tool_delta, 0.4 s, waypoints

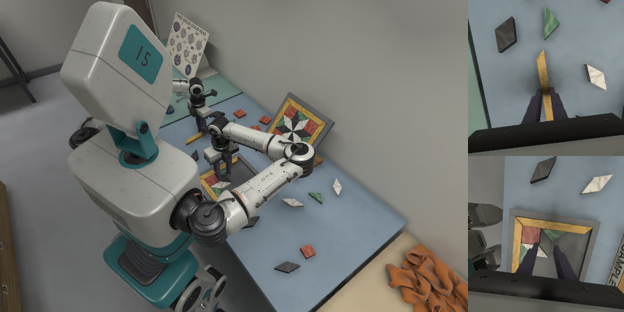R -61 871 695, 1 100 0, 82 -1 57, 39. L -176 905 991, 0 100 0, 65 0 -76, 21. Camera 927, -2 74 67, 100 2 0

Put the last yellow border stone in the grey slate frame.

R431532486501500507509 L500500500500500500494
